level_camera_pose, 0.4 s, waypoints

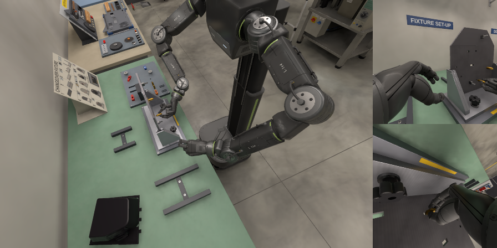R -220 736 590, -91 3 -41, 34 64 -69, 4, tips 12 30 104, 20 47 105, 5 46 105, -8 36 47, -18 35 43. L -74 669 372, -56 61 56, 83 46 32, 30, tips 12 -18 104, 20 -61 106, 5 -61 106, -8 -34 55, -18 -33 50. Base. Camera 1701, -9 82 57, 99 11 0
R445684397409503459534564431004t500500500i500500500m500500500r500500500l500500500 L481667343444561556583546532030t500500500i500500500m500500500r500500500l500500500 B500500500

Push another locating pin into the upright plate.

R444684397409500459532564430000t501512496i499493497m499495498 Lt500500499r500500499
